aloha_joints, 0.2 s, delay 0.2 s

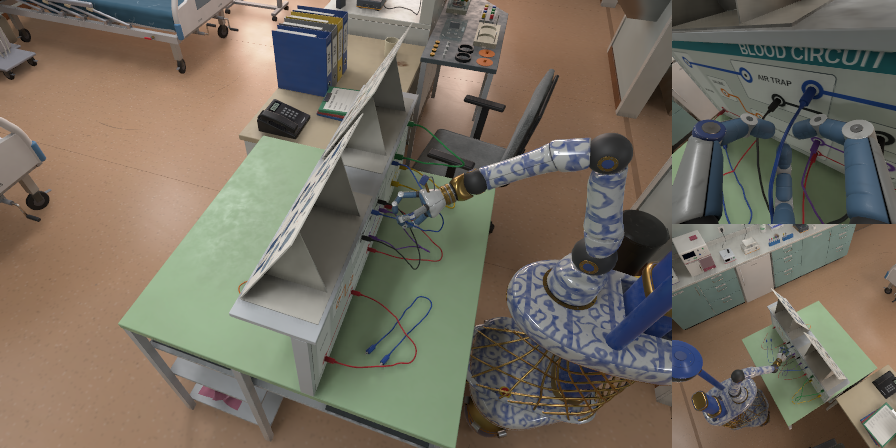R joints 19 13 13 120 108 38 -3, 624 81 268, 78 51 -37, 24 -78 -58, 22, tips 0 -19 132, 16 10 133, -17 10 133. Torso joints 468. Base. Camera 518 918 1185, 22 -62 -75, -94 -33 0
[0.327, 0.219, 0.219, 2.090, 1.879, 0.655, -0.051, 0.16, 0.000, -0.019, 0.132, 0.016, 0.010, 0.133, -0.017, 0.010, 0.133, 0.468, 0.000, 0.000, 0.000]

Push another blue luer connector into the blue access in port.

[0.335, 0.172, 0.213, 2.151, 1.891, 0.675, -0.067, 0.16, 0.000, -0.019, 0.133, 0.017, 0.010, 0.133, -0.016, 0.009, 0.132, 0.468, 0.000, 0.000, 0.000]
